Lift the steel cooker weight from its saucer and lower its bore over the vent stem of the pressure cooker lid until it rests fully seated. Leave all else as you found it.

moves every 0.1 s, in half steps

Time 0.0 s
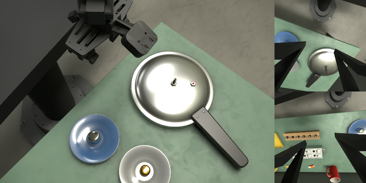C566 R437614257498600500553501585066 L485628329500600502554498584066

R504488500500500496500 L499474497494500500485
L498468493488506498500
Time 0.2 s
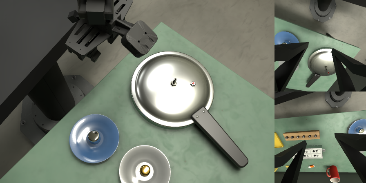C566 R437614257498600500553501585066 L485628329500600502554498584051

L496460488481516495500
L493460478473528492500
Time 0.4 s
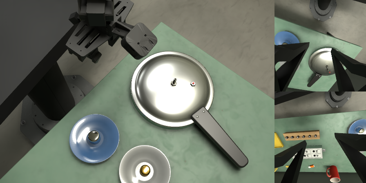C566 R437614257498600500553501585066 L486629328501600500557499582051

L488458470468536490500
L485472456466540489500
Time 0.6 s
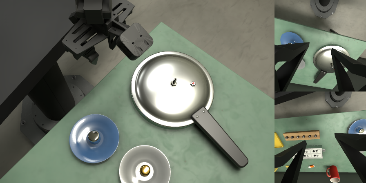C566 R437614257498600500553501585066 L486628326504600493565503576051

L485494445468540488500
L487504435468540488500
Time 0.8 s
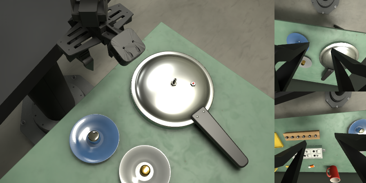C566 R437614257498600500553501585066 L485629322506599485573506568051

L487508428469540486500
L487516428471540487500
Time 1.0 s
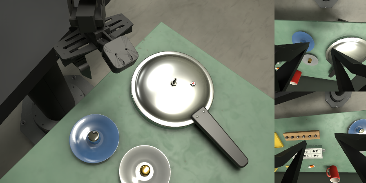C566 R437614257498600500553501585066 L485632317507597478580507559051

L485516428471540487500
L485512428471540487500
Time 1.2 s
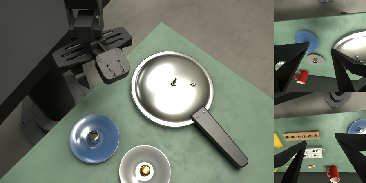C566 R437614257498600500553501585066 L484635312508596472586508550051

L488518433471538487500
L492518439471538487500
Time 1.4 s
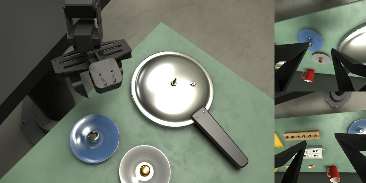C566 R437614257498600500553501585066 L483638307508593465591507540051

L497512443470538488500
L499500448470538488500
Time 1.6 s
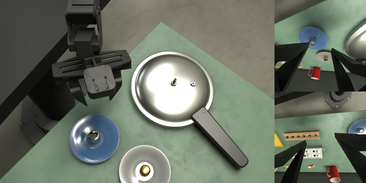C566 R437614257498600500553501585066 L483640303507590458595506529051

L500476451466536489500
L504468457466534489500
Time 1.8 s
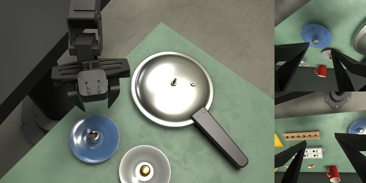C566 R437614257498600500553501585066 L482642300505587451598505518051

L508470462468532490500
L510478468471528491500
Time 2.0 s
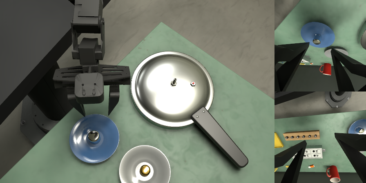C566 R437614257498600500553501585066 L482644297502584446600503509051

L510492474479522494500
L508496480484514496500
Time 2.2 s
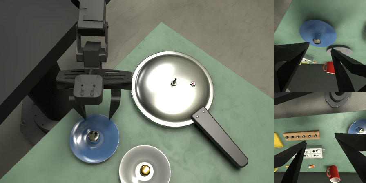C566 R437614257498600500553501585066 L482645296500581442600501502051

L506494485488510498500
hold
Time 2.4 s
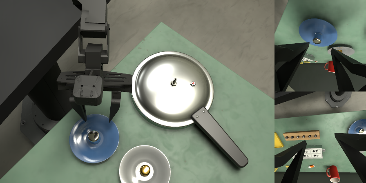C566 R437614257498600500553501585066 L482646295499580440600501499051

L505490493
hold
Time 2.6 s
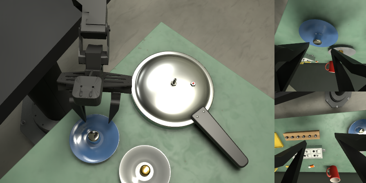C566 R437614257498600500553501585066 L482647295499580440600500499051

hold
L507482494
L497482486494500500500
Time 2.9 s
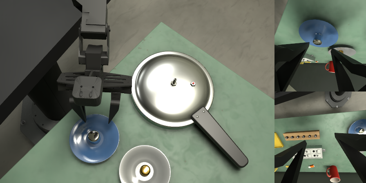C566 R437614257498600500553501585066 L482647295499580440600501499051

L485484477494502500500
L479492466
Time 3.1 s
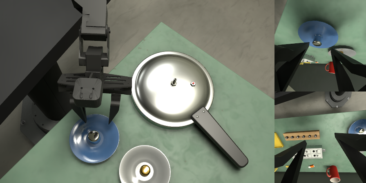C566 R437614257498600500553501585066 L482649294499580440600500499051

L475498458
L475506458
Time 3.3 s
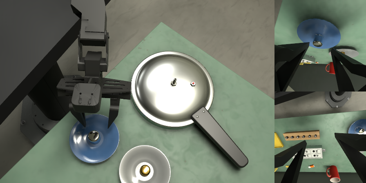C566 R437614257498600500553501585066 L481650292499580440600500498051

L480506462494504500500
L488498470
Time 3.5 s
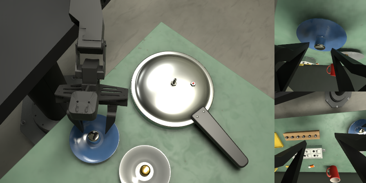C566 R437614257498600500553501585066 L480654290499580440600500498051

L492488476
L495478481
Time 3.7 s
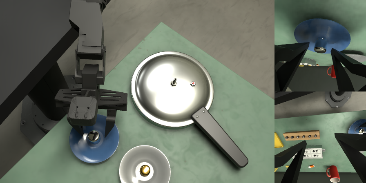C566 R437614257498600500553501585066 L480656289498580441600500497051

hold
hold
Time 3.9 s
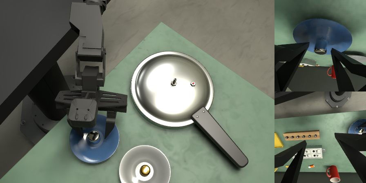C566 R437614257498600500553501585066 L480656288498580441600500497051

hold
L496468488491502501460
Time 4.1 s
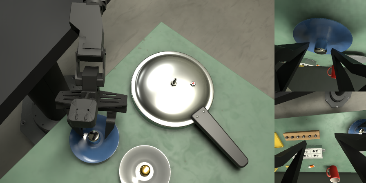C566 R437614257498600500553501585066 L480656288498580441600500497051

L496468488491502501460
L496468488493500502467
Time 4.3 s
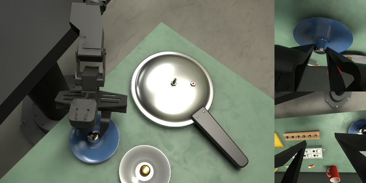C566 R437614257498600500553501585066 L479656288498580440600500497027

L497470490494500500500
L497468490
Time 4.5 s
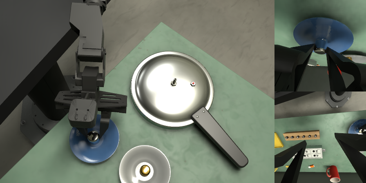C566 R437614257498600500553501585066 L479656288498580440600500497028

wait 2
L503436493491500501500
L510402495489498502500
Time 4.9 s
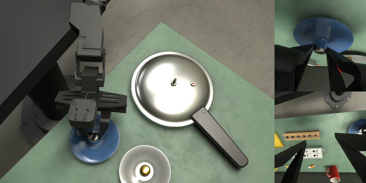C566 R437614257498600500553501585066 L479656288498580440600500497028

L528370505489494502500
L550340515487488501500
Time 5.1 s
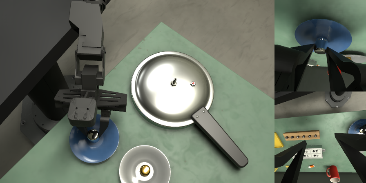C566 R437614257498600500553501585066 L479654289498581441600500497028

L578336531485482501500
L604354547485478501500
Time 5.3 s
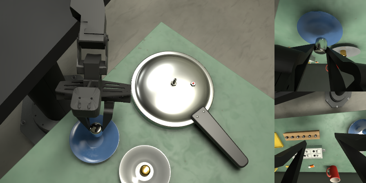C566 R437614257498600500553501585066 L483646291500580440600500500028

L620384562487476499500
L629406572489476500500
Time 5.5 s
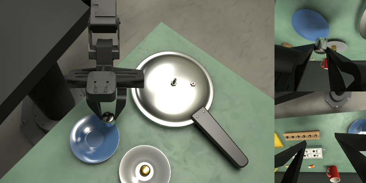C566 R437614257498600500553501585066 L491640296503580440600500506028

L627418575489476500500
L623424576489476500500
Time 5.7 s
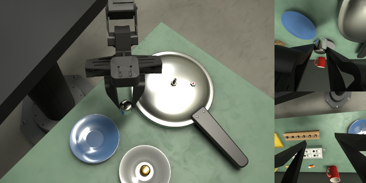C566 R437614257498600500553501585066 L501638302507580441599500512028

L619424574487476499500
L615424573489478500500
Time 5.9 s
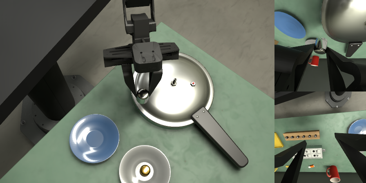C566 R437614257498600500553501585066 L510637309510580441598500518028

L609426568490480498500
L598432562490482498500
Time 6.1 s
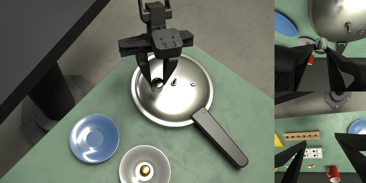C566 R437614257498600500553501585066 L518635314513580442597501523028

L581444551489486496500
L563458537
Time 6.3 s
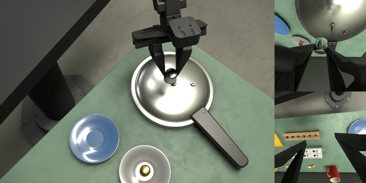C566 R437614257498600500553501585066 L525634319516580443596501528028

L541480522493496497500
L523494511494498498500
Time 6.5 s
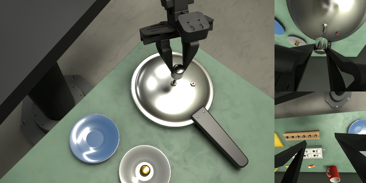C566 R437614257498600500553501585066 L529635322517580443596500529028

L512490502
hold
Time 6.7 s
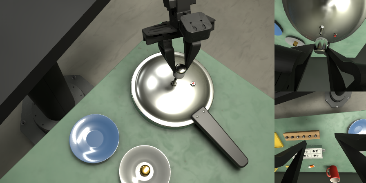C566 R437614257498600500553501585066 L530637323517580443595500530028

hold
hold
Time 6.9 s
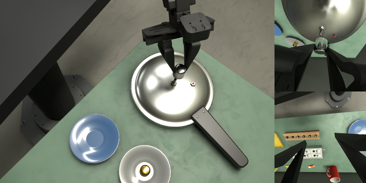C566 R437614257498600500553501585066 L530637323517580443595500530028

L498484493
L494490489494502498500
L490496487
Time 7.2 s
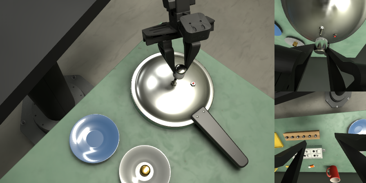C566 R437614257498600500553501585066 L530637323518580443595500530028

L488500487
L488496487
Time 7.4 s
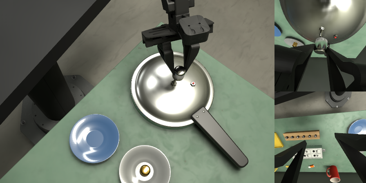C566 R437614257498600500553501585066 L529639322518580443596500529028

L490492487494502500500
L493488491
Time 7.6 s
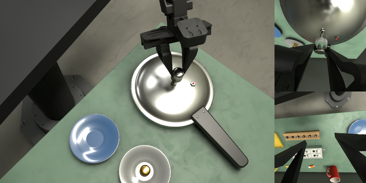C566 R437614257498600500553501585066 L529640322517580443596500529028

hold
hold
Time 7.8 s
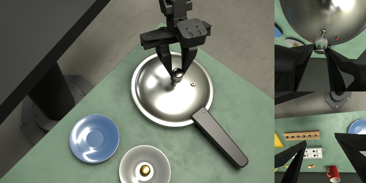C566 R437614257498600500553501585066 L529640322517580442596501529028

hold
L498484493
L500486494
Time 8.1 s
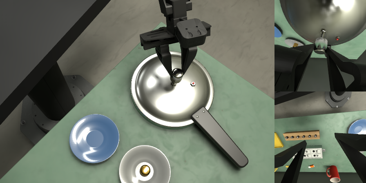C566 R437614257498600500553501585066 L528640322517580442596501529028

L500488494496500499500
L502490494
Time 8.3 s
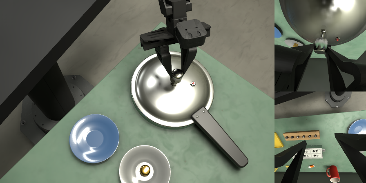C566 R437614257498600500553501585066 L528641322517580442596501529028

L502490494
L500492494
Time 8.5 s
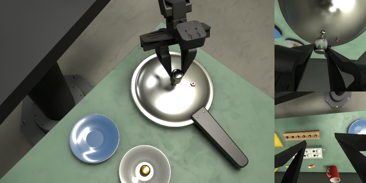C566 R437614257498600500553501585066 L529641322517580443596501529028

L500496494
L500500494
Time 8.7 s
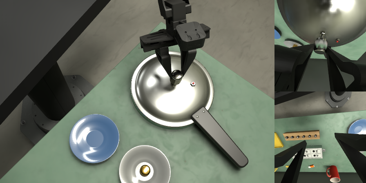C566 R437614257498600500553501585066 L529642322517580443596501529028

L500502494
L500504496
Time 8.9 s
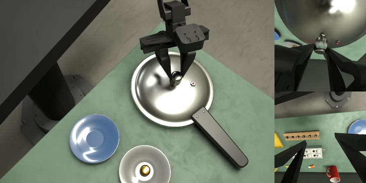C566 R437614257498600500553501585066 L529644322517580443596501529028

L500506496
L500504496
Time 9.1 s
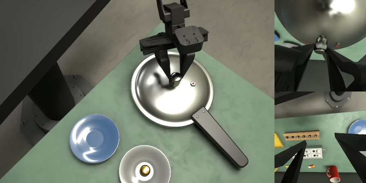C566 R437614257498600500553501585066 L529646322517580443596501529028

L500498496
hold
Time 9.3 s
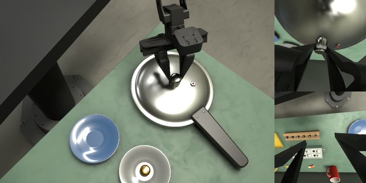C566 R437614257498600500553501585066 L529646322517580442596501529028

hold
L501492498496500500529
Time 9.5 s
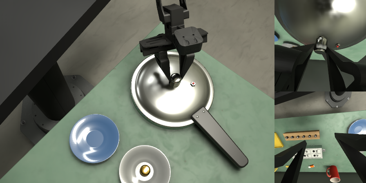C566 R437614257498600500553501585066 L529646322517579442596501529031

hold
hold
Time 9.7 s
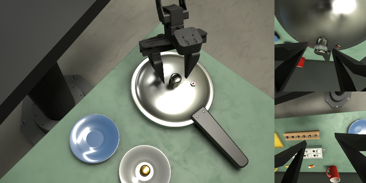C566 R437614257498600500553501585066 L528647322517579442596501529057

hold
L504480495
L506446490493500497500
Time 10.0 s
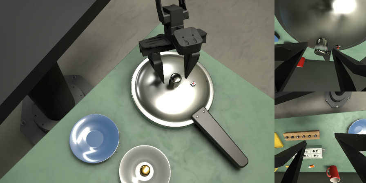C566 R437614257498600500553501585066 L528647322517579442596501529057

L508408486489500496500
L507370488
